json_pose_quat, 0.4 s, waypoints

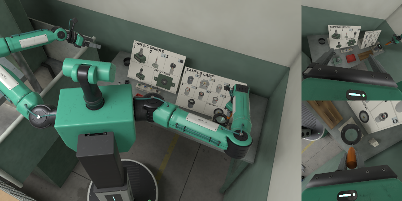R 168 -725 1083, -1 0 -100, 54 -84 0, 25. L 562 42 1346, 23 -78 -58, -85 -45 27, 110. Base. Camera -562 -188 2283, 59 -5 -81, -9 -100 -1
{"right": {"position": [0.168, -0.725, 1.083], "rotation": [0.001, 0.959, 0.283, -0.005], "gripper": 0.025}, "left": {"position": [0.562, 0.042, 1.346], "rotation": [0.331, 0.792, -0.404, 0.317], "gripper": 0.110}, "base": [0.000, 0.000, 0.000]}

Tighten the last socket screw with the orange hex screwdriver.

{"right": {"position": [0.168, -0.729, 1.083], "rotation": [0.006, 0.988, -0.155, -0.007], "gripper": 0.000}, "left": {"position": [0.562, 0.043, 1.346], "rotation": [0.331, 0.791, -0.404, 0.318]}}
